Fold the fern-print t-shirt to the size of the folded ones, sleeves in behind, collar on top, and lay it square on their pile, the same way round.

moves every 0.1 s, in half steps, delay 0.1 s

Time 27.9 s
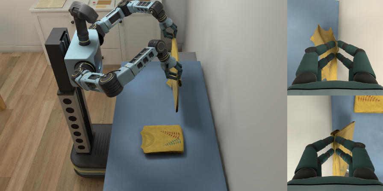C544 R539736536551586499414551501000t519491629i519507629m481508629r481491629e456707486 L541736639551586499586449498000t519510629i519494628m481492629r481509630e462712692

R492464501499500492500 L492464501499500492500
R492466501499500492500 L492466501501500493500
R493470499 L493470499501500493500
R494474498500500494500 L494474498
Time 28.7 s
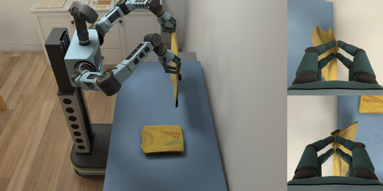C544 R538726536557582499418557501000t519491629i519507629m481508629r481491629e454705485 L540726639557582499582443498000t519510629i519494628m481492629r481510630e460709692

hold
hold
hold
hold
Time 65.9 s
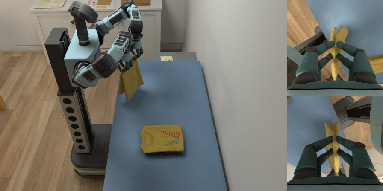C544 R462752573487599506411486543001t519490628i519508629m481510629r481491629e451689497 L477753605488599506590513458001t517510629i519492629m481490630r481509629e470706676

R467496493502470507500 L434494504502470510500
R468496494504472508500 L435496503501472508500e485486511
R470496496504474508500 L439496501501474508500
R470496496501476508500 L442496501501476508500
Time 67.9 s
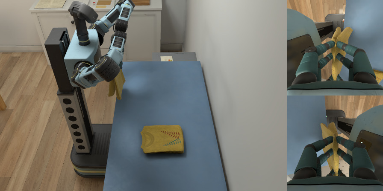C544 R448751571474596500404474502001t519490628i519508629m481510629r481491629e453692495 L448751606474597500596526498001t517510629i519492629m481490630r481509629e464701682

hold
hold
B500498500
B502492500
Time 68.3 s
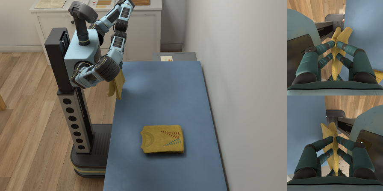C544 R448751571474596500404474502001t519490628i519508629m481510629r481491629e453692495 L448751606474597500596526498001t517510629i519492629m481490630r481509629e464701682

B504484501
B507474501
B509465501
L499498492501500498500 B511457502
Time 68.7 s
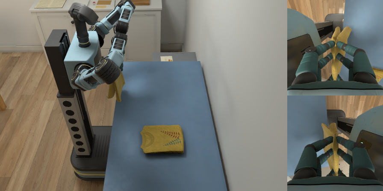C544 R450750564474597500404474502001t519490628i519508629m481510629r481491629e455692489 L450751598474597500597526498001t517510629i519492629m481490630r481509629e466701675

B513450502
B515444502
B516440503
B516437503
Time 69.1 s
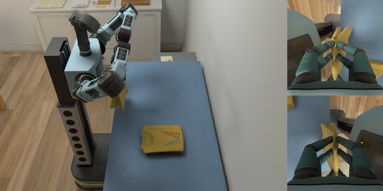C544 R455751541474597500404474501001t519490628i519508629m481510629r481491629e461692468 L455751576475597500597525499001t517510629i519492629m481490630r481509629e470701655

L498500499 B516434503
B517433503
B517433503
B517435502
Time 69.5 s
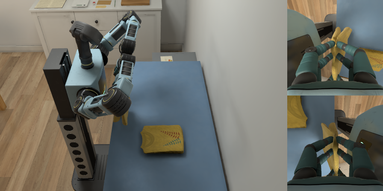C544 R462751513474597500403474500001t519490628i519508629m481510629r481491629e468692441 L462751547475597500597525500001t517510629i519492629m481490630r481509629e476701627

B516439502
B514444502
B513449502
B512455502
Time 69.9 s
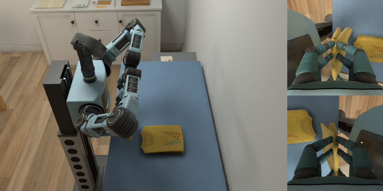C544 R469751487474596500404474499001t519490628i519508629m481510629r481491629e476692414 L469751521474597500597526500001t517510629i519492629m481490630r481509629e482701601

B510463502
B507471501
B505480501
B503489501
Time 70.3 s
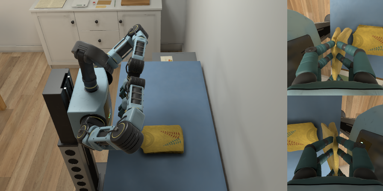C544 R473751472474596500404474499001t519490628i519508629m481510629r481491629e481692398 L473751506474597500597526501001t517510629i519492629m481490630r481509629e486701585

hold
hold
hold
hold
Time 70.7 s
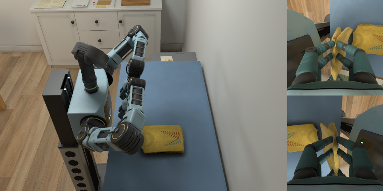C544 R474751471474597499403474499001t519490628i519508629m481510629r481491629e482692395 L473751506475597500597525501001t517510629i519492629m481490630r481509629e486701582

hold
hold
hold
hold
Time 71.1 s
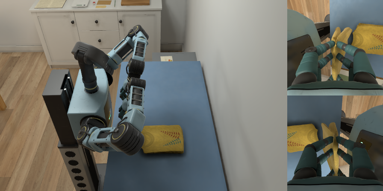C544 R474751471474596500404474499001t519490628i519508629m481510629r481491629e481692395 L473751505474597500597526501001t517510629i519492629m481490630r481509629e487701582

hold
hold
hold
hold
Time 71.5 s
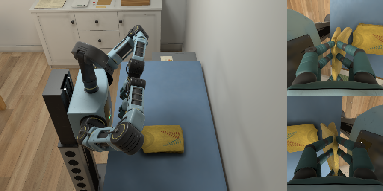C544 R474751471474596499404474499001t519490628i519508629m481510629r481491629e481692395 L473751506474597500597526501001t517510629i519492629m481490630r481509629e487701582

hold
hold
hold
hold
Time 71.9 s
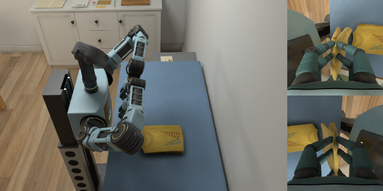C544 R474751471474596499404474499001t519490628i519508629m481510629r481491629e481692395 L473751506474597500597526501001t517510629i519492629m481490630r481509629e487701582

hold
hold
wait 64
R499508502 L500506503
R499516504 L502512504
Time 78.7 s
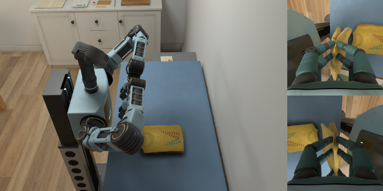C544 R474751471474596499404474499001t519490628i519508629m481510629r481491629e481692395 L473751506474597500597526501001t517510629i519492629m481490630r481509629e487701582

R502524507 L505518507
R505526507 L508522506
R509526505 L510526506
R513528506 L513528506
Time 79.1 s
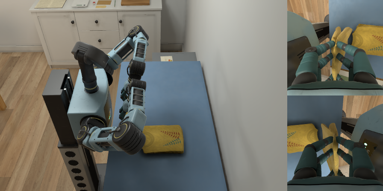C544 R474754472474596499404474499001t519490628i519508629m481510629r481491629e483693396 L474754507474597500597526501001t517510629i519492629m481490630r481509629e487703583

R519528505 L519528505
R525526505 L525526505500498500500
R531522503 L531522503
R537516502 L536516501
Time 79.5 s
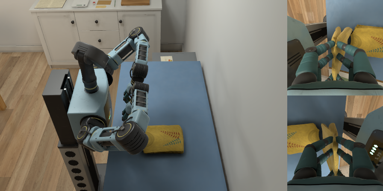C544 R477758473474596499404474499001t519490628i519508629m481510629r481491629e486695398 L477758507474597500597526501001t517510629i519492629m481490630r481509629e488706584

R541512501 L541512501502500501500
R544510500502500501500 L544510500
R547510500 L547512500500500503500
R547512500500500503500 L548512501
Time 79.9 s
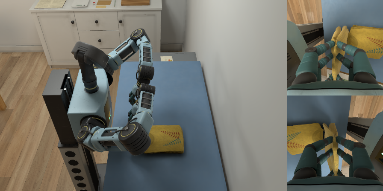C544 R485762473473596500404473499001t519490628i519508629m481510629r481491629e488697399 L484762508473596500596527501001t517510629i519492629m481490630r481509629e489708583

R547516500 L548516501
R547518500500498503500 L548516501499498502500
R547518500 L546518502500498503500
R547520500500500503500 L546520502
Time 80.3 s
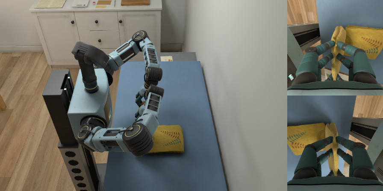C544 R493764473471596500404471499001t519490628i519508629m481510629r481491629e491700400 L493764508471596500596529501001t517510629i519492629m481490630r481509629e491711582

R544522500e514512517 L544522500500500503500
R544522500500500503500i500469478 L544522500
R541524501 L541524501500500503500
R540524502 L538524501e512508486
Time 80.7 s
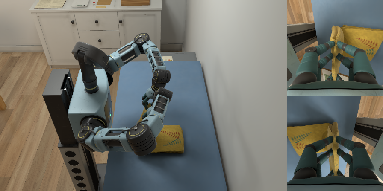C544 R501768473469595500405469499001t519490628i519508629m481510629r481491629e493703402 L500768508469595500595531501001t517510628i519492629m481490630r481508629e494714580

R538526501500500503500 L537524500500500503500
R537524500 L536524501
R533526499500500503500 L534526500
R531524500 L531526500499500502500
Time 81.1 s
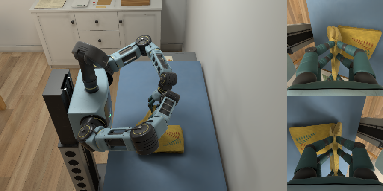C544 R509773473467594500406467499001t519490628i519508629m481510629r481491629e496706405 L509772508467594500594533501001t517510628i519492629m481490630r481508629e496716578

R528524500500500503500 L528524500500498503500
R526524501 L526524501500498503500
R521522500 L523522501
R518520500 L520520501499500502500
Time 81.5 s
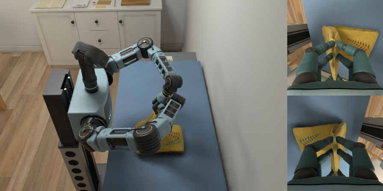C544 R515777473465594500406465499001t519490628i519508629m481510629r481491629e499709407 L514777508465594500594535502001t517510628i519492629m481490630r481508629e498718576

R516518500499498502500 L517518501
R514516502 L513514500
L508510499
L503504500
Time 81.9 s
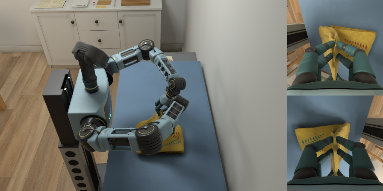C544 R518780473464593499407464499001t519490628i519508629m481510629r481491629e500711409 L518780508464593499593536501001t517510628i519492629m481490630r481508629e499720574

R498500499501500498500
hold
hold
hold
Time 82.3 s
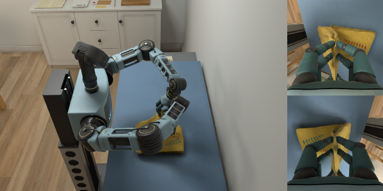C544 R519781473465594499406465499001t519490628i519508629m481510629r481491629e500712409 L518781508465594499594535501001t517510628i519492629m481490630r481508629e499721574

L498498499502500501500
hold
hold
L497500500
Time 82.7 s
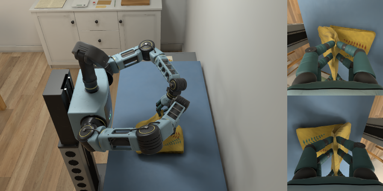C544 R519781473465594499406465499001t519490628i519508629m481510629r481491629e500712409 L518781508464593500593536501001t517510628i519492629m481490630r481508629e499721574

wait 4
R498500499502500501500
hold
hold
hold
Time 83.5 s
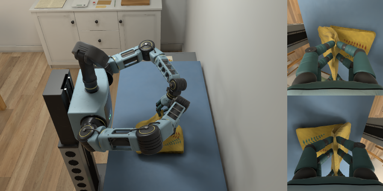C544 R519781473464593500407464499001t519490628i519508629m481510629r481491629e500712409 L518781508464593500593536501001t517510628i519492629m481490630r481508629e499721574

R497498500
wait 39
Rr500532478
hold
hold
hold
hold
hold
hold
hold
hold
hold
hold
hold
hold
hold
hold
hold
hold
hold
hold
hold
hold
hold
hold
hold
hold
hold
hold
hold
hold
hold
hold
hold
hold
Rm500467477
hold
R500500500 L500500500
R504504501 L504502501
R509508502499500502500 L509506502
R514512502 L514512502499498502500
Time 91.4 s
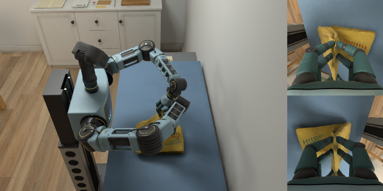C544 R519781473464593500407464499001t519490628i519508629m481510629r481491629e500712409 L519781508464593500593536501001t517510628i519492629m481490630r481508629e499721574

R517516501 L519516503500498503500
R521520500500500503500 L520520501
R523522501 L523522501500500503500
R526524501 L524524499
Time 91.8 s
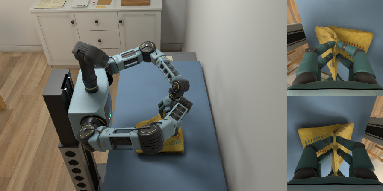C544 R522784474463593499407463499001t519490628i519508629m481510629r481491629e502714412 L522784509463593500593537502001t517510628i519492629m481490630r481508629e500722572

R526526501502498501500 L527526499500500503500
R528528500500500503500 L528528500
R530530499500500503500 L528530500500500503500
R530532499500500503500 L530532502
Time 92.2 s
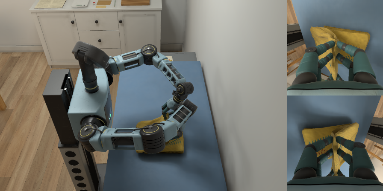C544 R527789474461592500408461499001t519490628i519508629m481510629r481491629e504718415 L527788509461592500592539501001t517510628i519492629m481490630r481508629e502725569

R530532499500500503500 L531532500500500503500
R530532502 L531532500500498503500
R530532502500500503500 L530532502
R528532500 L528532500499500502500
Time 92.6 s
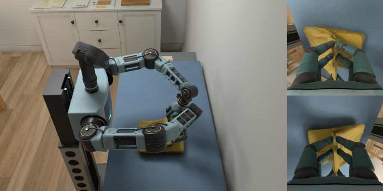C544 R533794474459591500409459499001t519490628i519508629m481510629r481491629e505723419 L532794509459591500591541501001t517510628i519492629m481490630r481508629e504729564

R528532500500500503500 L528532500499500502500
R527532499 L527530499500500503500
R526530501500498503500 L526530501
R524528499 L523528501500498503500
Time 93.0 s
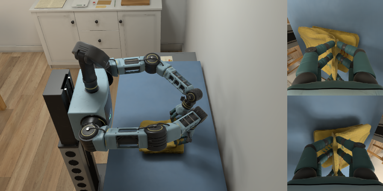C544 R538800474457590500410457499001t519490628i519508629m481510629r481491629e507729425 L538800509457590499590543501001t517510628i519492629m481490630r481508629e505734559

R521526500499500502500 L523526501
R518524500499500502500 L520524501
R517522501 L517520501502500501500
R513518500502500501500 L513518500
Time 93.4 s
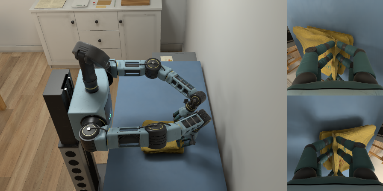C544 R543805474455589499411455499001t519490628i519508629m481510629r481491629e507734431 L542805509455590499590545501001t517510628i519492629m481490630r481508629e505737552

R510512501 L510514501
R506508500 L506508500500500500500
hold
hold
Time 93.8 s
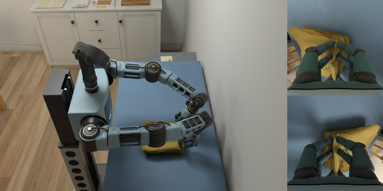C544 R545808474455589500411455499001t518490628i519508629m481510629r481491629e506738436 L545808509455589500589545501001t517510628i519492629m481490630r481508629e505740548

hold
hold
R496498499
hold
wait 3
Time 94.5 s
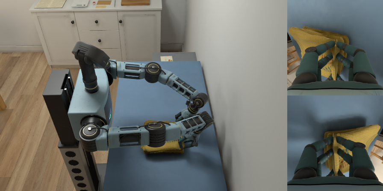C544 R545808474455589500411455499001t519490628i519508629m481510629r481491629e506738436 L545808509455589500589545501001t517510628i519492629m481490630r481508629e505740547

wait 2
Rt500517492i500474483m500471482r500528483 Lt501483491i500527482m500530481r500472482
Rt500506498i500489495m500487494r500512494 Lt501493498i500512494m500515493r500488494
Rt500494502i500506501m500504500r500495501 Lt501506502i500494501m500496500r500506501
R498500499t500491502i500511502m500508501r500490502 Lt501509503i500489502m500492501r500510502
Rt500491502i500512502m500509501r500490502 Lt501510502i500488502m500491501r500511502
Ri500508502m500507502r500492502 L497498500t501505501i500492501
R496498499t500499501i500503501m500503501r500497501 Lt500501500i500497500m500497500r500503500
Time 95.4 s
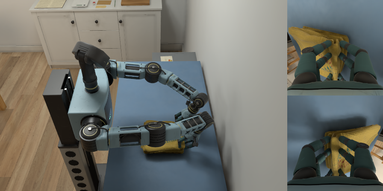C544 R546808474455589500411455499020t518481631i519518631m481518630r481482631e506738437 L545808509455589500589545501021t518519631i519482631m481482631r481518631e505740547

Rt500498500i500502500m500503500r500498500 Lt500502500i500498500m500497500r500502500
Lm500498500
Rt500498500i500502500m500502500r500498500 L497498500i500497500m500498500r500502500
R498496499t500497500i500503500m500503500r500497500 Lt500503500i500496500m500497500r500503500
Ri500503500 L499498502i500497500r500503500
hold
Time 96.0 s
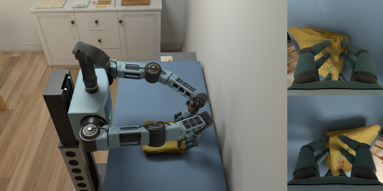C544 R546808474455589500411455499027t518478631i519521631m481522631r481478631e506738437 L545808509455589500589545501028t519522631i519478631m481478631r481521631e505740547

Rt500498500i500503500m500502500r500497500 L497498500t500502500i500498500m500498500r500503500
Rt500497500i500503500m500503500r500497500 L497498500t500502500i500497500m500497500r500503500
L498496499
R498496499t500496500i500504500m500504500r500496500 L500496500t500504500i500496500m500496500r500504500
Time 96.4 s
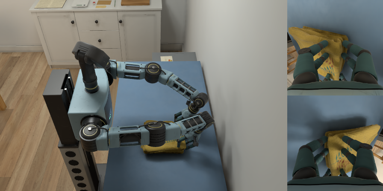C544 R546808474455589500411455499034t518475631i519525631m481525631r481475631e506739437 L545807509455589500589545501034t519525631i519475631m481475631r481525631e505740547

Rt500498500i500502500r500497500 L500496500t500502500i500498500m500498500r500502500
R498494499t500496500i500505500m500505500r500495500 L499496502t500505500i500495500m500495500r500505500
R498494499498500499500t500498500i500503500m500502500r500498500 L499494502500500497500t500502500i500498500m500498500r500502500
R500490500500500497500t500495500i500506500m500505500r500495500 L500490500t500505500i500494500m500494500r500506500
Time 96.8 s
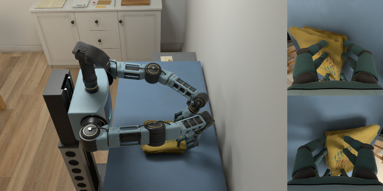C544 R546807474455589500411455499042t518471631i519529631m481529631r481471631e506739437 L546807509455589500589545501042t519529631i519471631m481471631r481529631e505740546

R500488500t500498500i500502500m500502500r500498500 L500488500500500497500t500502500i500498500m500498500r500502500
R501484498501500496500t500494500i500506500m500506500r500494500 L501484498500500497500t500506500i500494500m500494500r500506500
R501478498501500493500t500498500i500502500m500503500r500497500 L503480500500500494500t500502500i500498500m500498500r500502500
R504470498501500490500t500494500i500506500m500506500r500494500 L504470501501500490500t500506500i500493500m500493500r500506500
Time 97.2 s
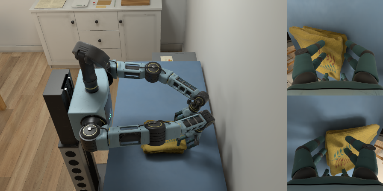C544 R547805474456590500410456499051t518466631i519533631m481533631r481467631e506737437 L547805509456590499590544501051t519534631i519467631m481467631r481533631e506739547

R503462500500500487500t500498500i500502500m500503500r500497500 L504462501500500487500t500502500i500497500m500497500r500503500
R503454497500500484500t500494500i500506500m500506500r500494500 L502452504500500484500t500506500i500493500m500493500r500507500
R501446493500500482500t500498500i500503500m500503500r500497500 L500446506500500482500t500502500i500497500m500497500r500503500
R496438486501500477500t500494500i500507500m500506500r500494500 L495438512501500477500t500506500i500494500m500494500r500506500
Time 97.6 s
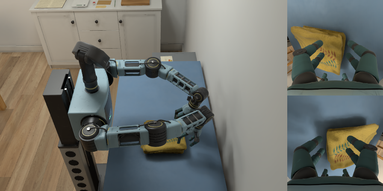C544 R548799474464593500407464499060t518461631i519538631m481538631r481462631e507731432 L548799509464593500593536501061t519539631i519462631m481462631r481538631e506734551

R488430480501500474500t500498500i500503500m500503500r500497500e487424437 L489430517501500474500t500502500i500497500m500497500r500503500
R479422475500500472500t500494500i500507500m500506500r500493500e478420430 L479424525500500472500t500506500i500494500m500494500r500506500e480438574
R472420468500500472500t500498500i500503500m500503500r500497500e471422426 L473420529500500472500t500503500i500497500m500497500r500503500e471436575
R463420466501500474500t500494500i500506500m500506500r500494500 L465420533501500474500t500506500i500494500m500494500r500506500
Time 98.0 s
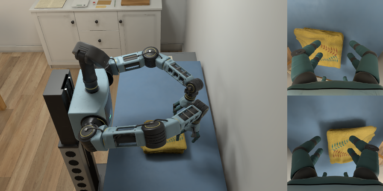C544 R547787471479598500402479498070t518456631i519543631m481543631r481457632e505718421 L547787512479598500598521501070t519544631i519457631m481457631r481543631e503725563

R456422463501500477500t500497500i500503500m500503500r500497500 L456422537501500477500t500503500i500497500m500497500r500503500
R448426459501500480500t500494500i500506500m500507500r500494500 L449426539500500479500t500506500i500494500m500494500r500506500
R444430458500500482500t500497500i500503500m500503500r500497500 L444430539500500482500t500503500i500496500m500496500r500504500
R440438460502500486500t500494500i500506500m500506500r500494500 L441438536500500487500t500506500i500494500m500494500r500506500
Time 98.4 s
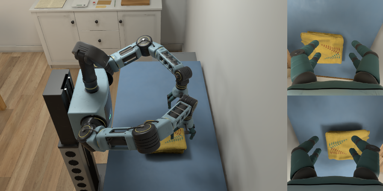C544 R540774464494600500400494498081t518451631i519548631m481548631r481452632e497706407 L540774519494600500600506501081t519549632i519452631m481452631r481548631e496715577

R438446461499500492500t500497500i500503500m500503500r500497500 L441446536502500491500t500503500i500496500m500496500r500504500
R443456465498500496500t500494500i500506500m500506500r500494500 L445456532501500496500t500505500i500494500m500494500r500506500
R448464469t500497500i500504500m500504500r500496500 L448466527i500496500m500496500r500504500
R458474475t500495500i500506500m500506500r500494500 L458476522t500505500i500494500m500494500r500506500
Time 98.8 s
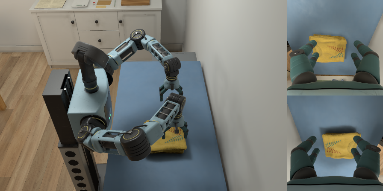C544 R530765458501600500400501499091t518446631i519553631m481553631r481447632e488701395 L530764525501600500600499502092t519554632i519446631m481446631r481554631e488711587

R466484482 L466484516
R478492489 L477490509
hold
hold
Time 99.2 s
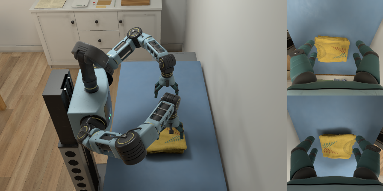C544 R525762455500600500400500499100t518442631i519558631m481558631r481442632e484700390 L525762527500600500600500502101t519558632i519441631m481441631r481559631e484710592

hold
hold
hold
hold
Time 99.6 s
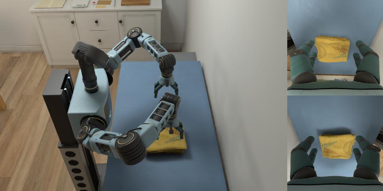C544 R525762455500600500400500499100t518442631i519558631m481558631r481442632e484700390 L525762527500600500600500502101t519558632i519441631m481441631r481559631e484710592

hold
hold
hold
hold
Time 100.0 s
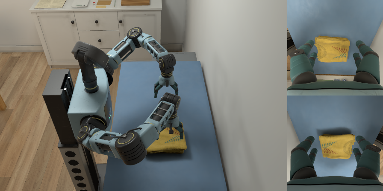C544 R525762455500600500400500499100t518442631i519558631m481558631r481442632e484700390 L525762527500600500600500502101t519558632i519441631m481441631r481559631e484710592

hold
hold
hold
hold
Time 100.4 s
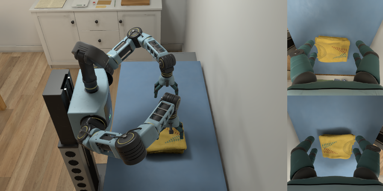C544 R525762455500600500400500499100t518442631i519558631m481558631r481442632e484700390 L525762527500600500600500502101t519558632i519441631m481441631r481559631e484710592

done
